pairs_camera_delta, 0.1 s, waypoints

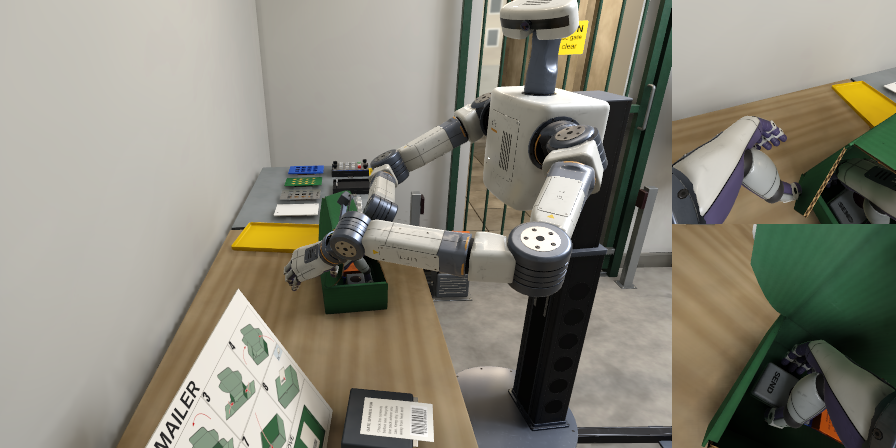R 44 172 1192, 19 91 37, -98 20 1, 68, tips 15 4 124, 21 89 125, 3 86 126, -13 89 122, -27 92 108. L -46 111 1054, 14 50 85, 99 -4 -14, 67, tips 13 -7 125, 21 -89 126, 4 -90 126, -13 -90 122, -28 -92 108. Base. Camera 1528, -3 -91 -42

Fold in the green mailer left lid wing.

R: position x=+1 y=+5 z=+4 rotation rx=+0.1 ry=+0.7 rz=-0.8 grip=+1 thumb thumb_x=+0 thumb_y=+0 thumb_z=+0 index index_x=+0 index_y=+0 index_z=+0 middle middle_x=+1 middle_y=+4 middle_z=+1 ring ring_x=+0 ring_y=-1 ring_z=+0 little little_x=+0 little_y=+0 little_z=+1 | L: position x=+19 y=-17 z=+35 rotation rx=-1.4 ry=+0.0 rz=+0.2 grip=+5 thumb thumb_x=+3 thumb_y=+5 thumb_z=+0 index index_x=+0 index_y=+0 index_z=+0 middle middle_x=+0 middle_y=+0 middle_z=+0 ring ring_x=+0 ring_y=+0 ring_z=+0 little little_x=+0 little_y=+0 little_z=+0 | base forward=+0 left=+0 turn_left=+0.0
